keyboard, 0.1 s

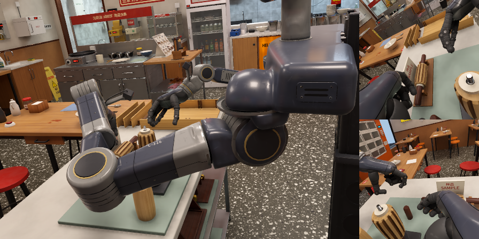R -103 366 959, -25 67 -70, -94 0 34, 76, tips 15 1 124, 21 92 126, 4 92 125, -13 93 122, -27 93 108. L -251 384 874, 9 99 8, 18 6 -98, 28, tips 16 -17 106, 16 -77 108, 6 -43 74, -10 -40 66, -22 -39 60. Base. Camera 581, -4 36 93, 99 12 0

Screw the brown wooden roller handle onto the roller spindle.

L> a5 f3 w2 k1 e3 j1
